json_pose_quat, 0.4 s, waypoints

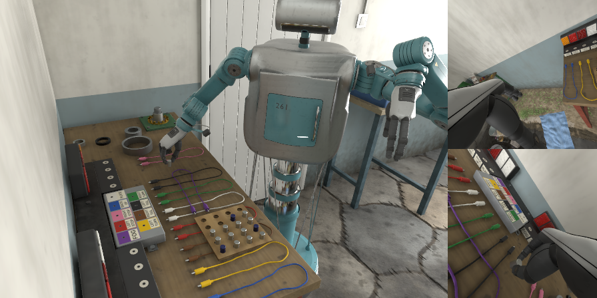R 326 -419 930, -8 -15 -99, 79 -61 3, 3, tips 15 34 123, 16 60 125, 7 45 63. L 490 265 1215, 0 0 -100, -100 0 0, 96, tips 15 12 123, 21 -106 124, 4 -106 125. Base. Camera 1286 83 1578, -84 -25 -49, -30 95 3
{"right": {"position": [0.326, -0.419, 0.930], "rotation": [0.052, 0.893, 0.441, -0.069], "gripper": 0.003, "thumb": [0.015, 0.034, 0.123], "index": [0.016, 0.060, 0.125], "middle": [0.007, 0.045, 0.063]}, "left": {"position": [0.490, 0.265, 1.215], "rotation": [0.001, 0.707, -0.707, 0.000], "gripper": 0.096, "thumb": [0.015, 0.012, 0.123], "index": [0.021, -0.106, 0.124], "middle": [0.004, -0.106, 0.125]}, "base": [0.000, 0.000, 0.000]}

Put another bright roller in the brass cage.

{"right": {"position": [0.216, -0.528, 0.945], "rotation": [0.038, 0.958, 0.272, -0.082], "gripper": 0.000, "thumb": [0.016, 0.044, 0.120], "index": [0.017, 0.049, 0.121]}, "left": {"position": [0.489, 0.265, 1.215], "rotation": [0.000, 0.707, -0.707, 0.000]}}
